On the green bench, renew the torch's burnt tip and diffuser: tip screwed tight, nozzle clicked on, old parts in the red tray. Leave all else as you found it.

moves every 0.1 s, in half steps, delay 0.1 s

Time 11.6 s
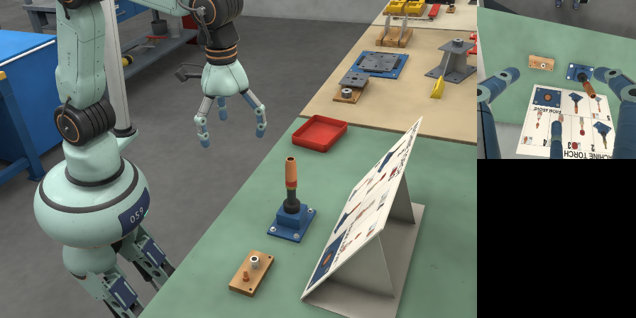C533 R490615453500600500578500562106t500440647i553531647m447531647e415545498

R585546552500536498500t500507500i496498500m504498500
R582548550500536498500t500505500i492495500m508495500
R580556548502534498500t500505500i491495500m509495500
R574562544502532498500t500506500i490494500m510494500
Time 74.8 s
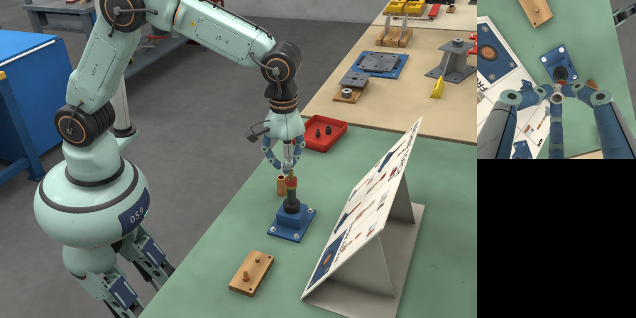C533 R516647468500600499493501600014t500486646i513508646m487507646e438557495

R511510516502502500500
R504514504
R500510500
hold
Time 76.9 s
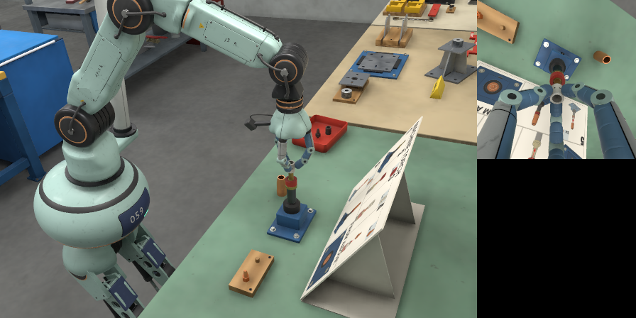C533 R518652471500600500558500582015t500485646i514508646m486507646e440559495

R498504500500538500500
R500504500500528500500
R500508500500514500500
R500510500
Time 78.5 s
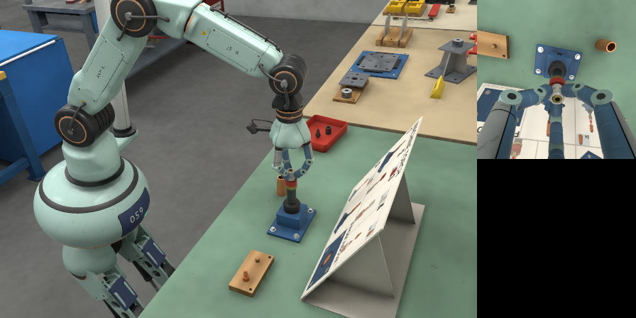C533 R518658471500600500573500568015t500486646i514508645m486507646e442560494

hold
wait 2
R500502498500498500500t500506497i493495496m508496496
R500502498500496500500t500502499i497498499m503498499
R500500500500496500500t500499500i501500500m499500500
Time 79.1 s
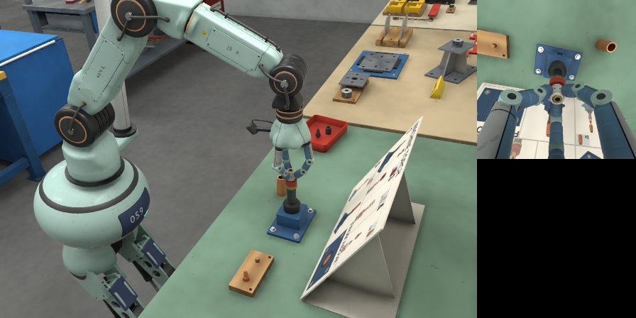C533 R518658471500600500572500569015t500485646i514508645m486507646e442560494

R500500500500496500500i501500500
R500494500t500497500i502501500m498502500
R500486498t500496500i504502500m496503500
R498474496500496500500t500496500
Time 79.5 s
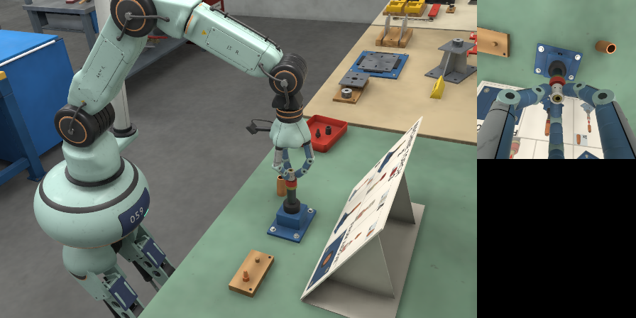C533 R518657471500600500571500570021t500482646i516510646m484509646e442560494

R492468490500494500500t500497500i502501500
R481480473500492500500t500497500m498501500
R470498453500492500500i501501500
R457518434500490500500t500498501i501501501
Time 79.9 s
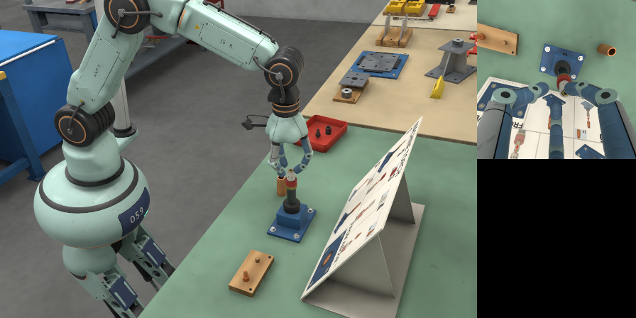C533 R514653465500600500567500574028t500478646i518511646m481511646e438558493

R448530420500488500500
R444538419500488500500i501500501
R444544417500488500500m500501500
R446548416500488500500
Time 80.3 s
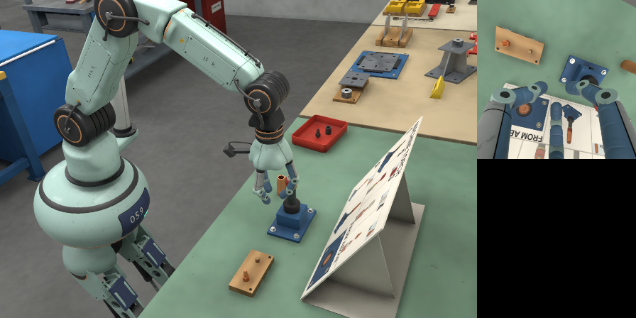C533 R502661447500600501560499580030t500477647i520512647m481511646e436558486

R448552420498488500500
R446556422498488500500
R450558426498490500500
R457558438498490502500
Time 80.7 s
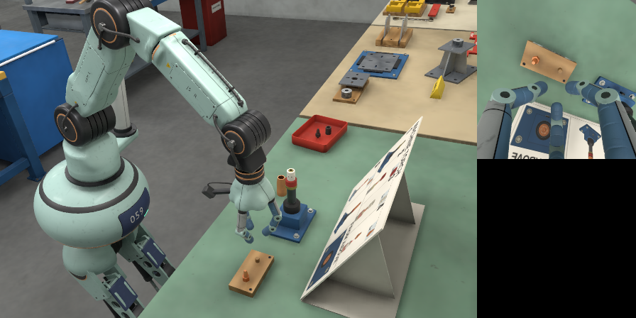C533 R491673430501600500553499585030t500477647i520511647m481512646e435562476

R466556450500490502500
R481542471500492500500
R494530490498494500500
R498516498
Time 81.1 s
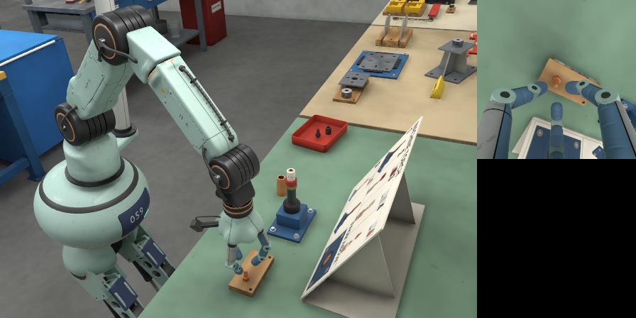C533 R487683422500600500547500588030t500477647i520511647m481512646e437567470

hold
hold
hold
R502510502
R502520502
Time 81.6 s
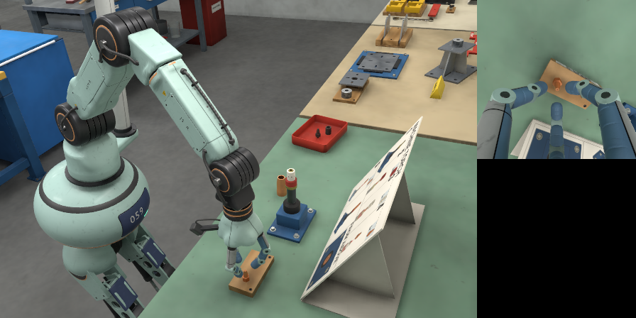C533 R487683422500600500547500588030t500477647i520511647m481512646e437568470

R500530500
R500534500
R500528500
R500520500
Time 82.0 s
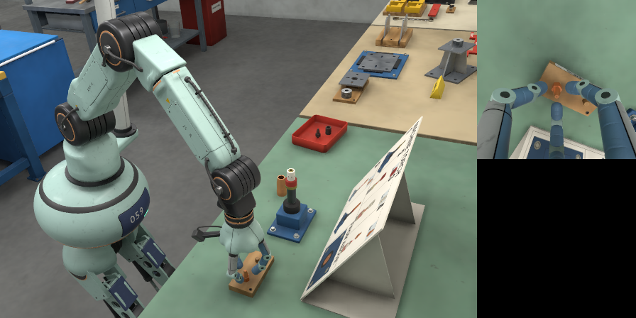C533 R487690422500600500547500588030t500477647i520511647m481512646e440571468

R500510500
hold
R500500500
Rt500511500i491495500m509494501
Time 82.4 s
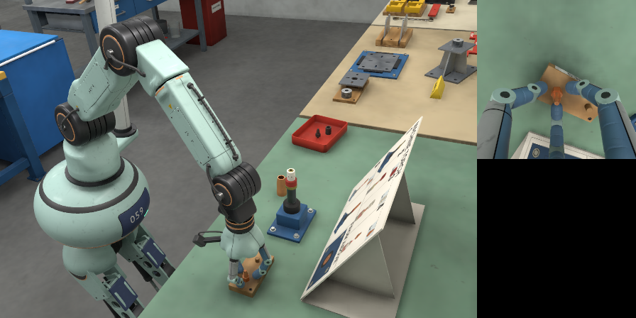C533 R487692422500600500547500588030t500477647i520511647m481512646e440571468

Rt500504499i495497498m504497499
Rt500504500i496498500m503498500
Rt500502499i498499499m502499499
Rt500508497i492495496m509495496
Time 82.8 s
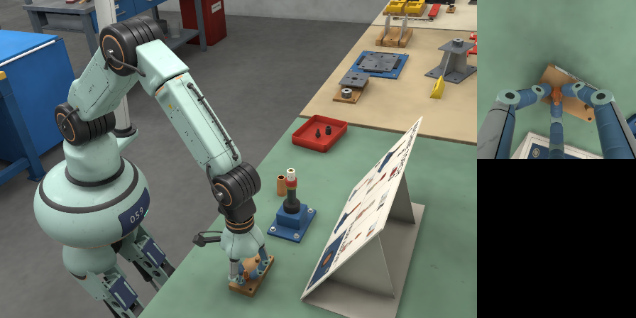C533 R487692422500600500547500588017t500484647i514508646m485508646e440571468

Rt500504500i497498500m503498500
Rt500501499i498499499m502499499
Rt500507497i491495495m509495495
Rt500513493i483491489m516491489
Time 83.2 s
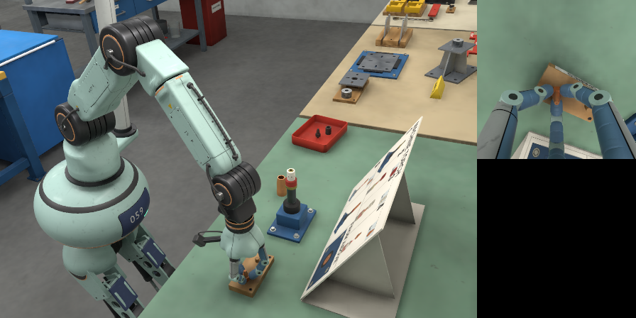C533 R487692422500600500547500588011t500487646i512507645m488507645e440571468

Rt500513493i483491489m517490489
Ri484491490m516491490
hold
Rt500509495i488493493m512493493
Rt500505497i493496496m507496496
Rt500501499i497498499m503498499
R500496500
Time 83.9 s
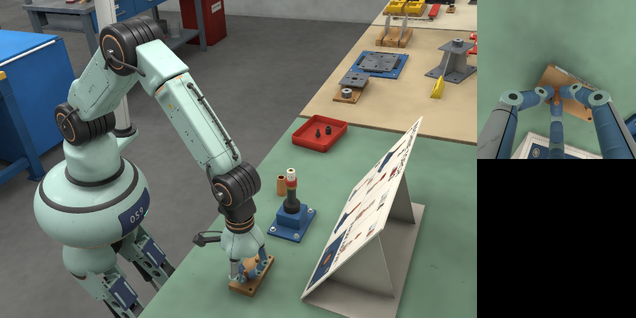C533 R487692422500600500547500588010t500487645i511506645m489506645e440571468

R500490500
R502480502500494498500t500503499i496498498
R504468506500484498500m504498498
R509458516500474500500
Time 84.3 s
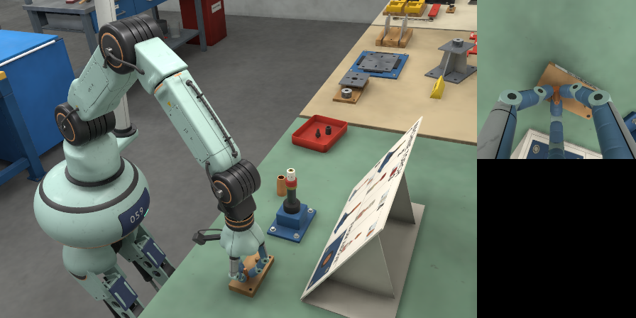C533 R487689423501600500544500590011t500486645i511506645m488507646e438569469

R520448531500466502500
R530440545500462502500
R537438552500460500500
R541438558502456500500
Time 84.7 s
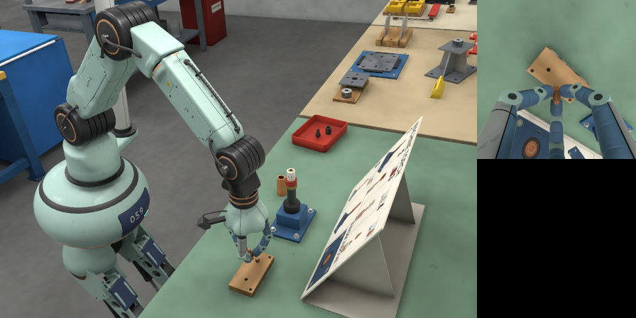C533 R492677430500600499520501598011t500486645i511506645m488507646e437563477

R541440562502452500500
R543442564502452500500
R543444564502452500500
R543446564500450500500
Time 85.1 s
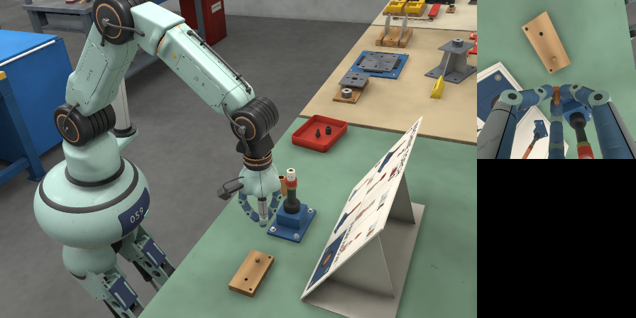C533 R501664444500600500484500599011t500487645i511506645m488507646e436559485

R543446564500450500500
R543452564502452500500
R545454566502452500500
R543460562500454500500
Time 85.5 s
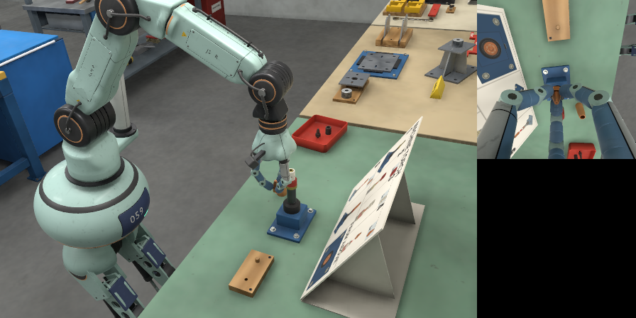C533 R510652459500600500449500586011t500487645i511506645m488507646e436557492

R537470554500456500500
R528486543502458500500
R519504527502462500500
R511512516502468500500
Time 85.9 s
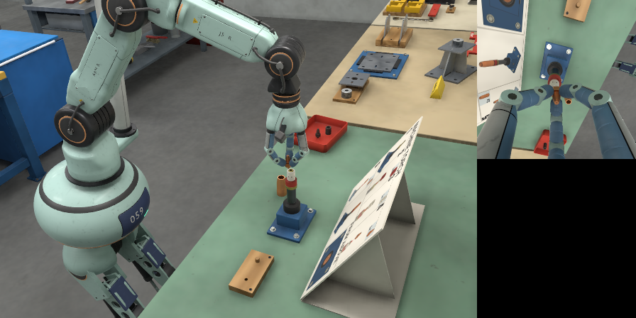C533 R517647470500600500423500564011t500487645i511506645m488507646e439558495

R504514506500476500500
R500512502500486500500
R500506500500494500500
hold
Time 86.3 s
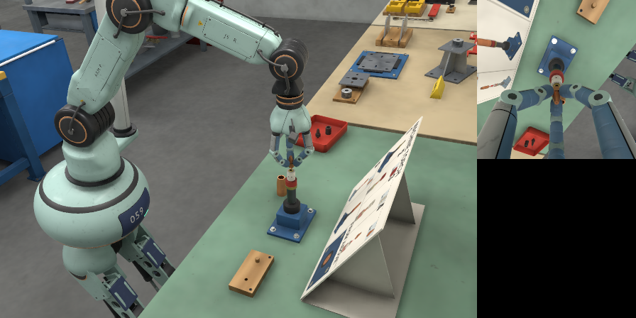C533 R518650471500600500414500551011t500487645i511506645m488507646e440558495

hold
hold
R498504500
R498508500
R498508500500508500500
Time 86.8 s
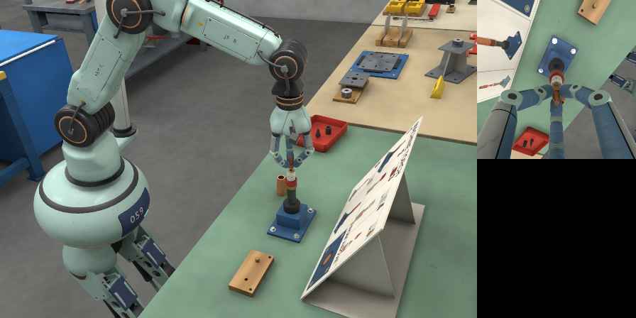C533 R518650471500600500414500551011t500487645i511506645m488507646e440558495

R500506500500516500500
R500504500500526500500t500503499m505497498
R500506498500534500500
R500508498500536500500
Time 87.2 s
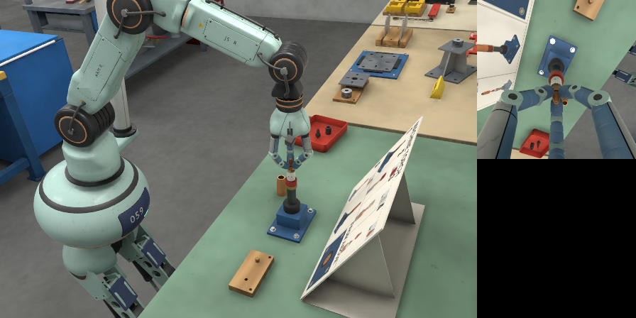C533 R518651471500600500423500564009t500487645i510506645m489507645e440559495

R498508500500536500500
R498508500500538500500
R500510498500542500500m504496498
R500510498500566502500
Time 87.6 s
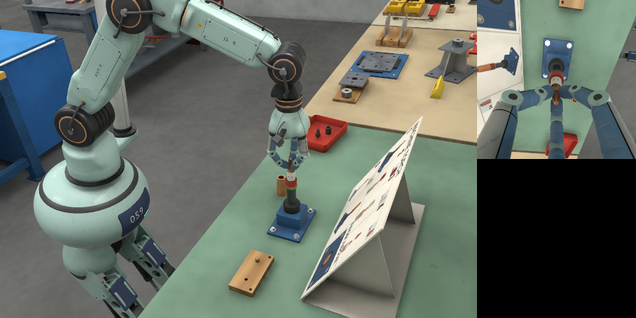C533 R518651471501600500444500583009t500488645i510506644m489507645e440558495

R498510500500594502500
R498510500500606500500
R498510500500608500500
R498510500500608502500
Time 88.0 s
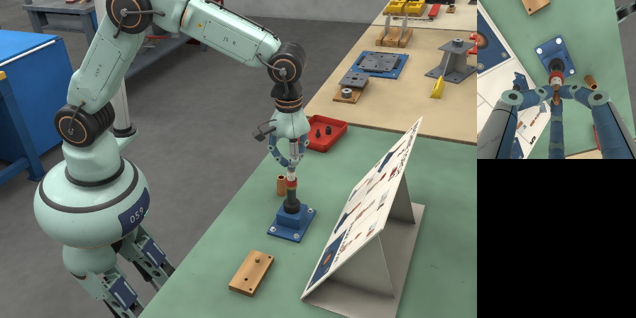C533 R518651471501600500509500600009t500488645i510506644m489507645e440558495

R500510500500610502500
R500510500500610502500
R498508500500610500500
R500508500500608500500
